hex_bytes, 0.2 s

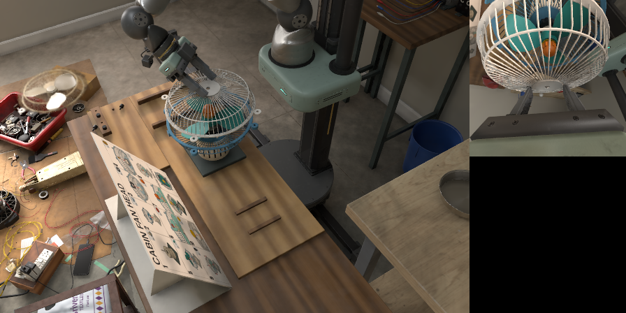R -102 682 843, 69 70 -19, 27 0 96, 61. Base. Camera 1797, -3 76 65, 100 4 0

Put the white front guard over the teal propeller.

8D4868840800800800892800800800
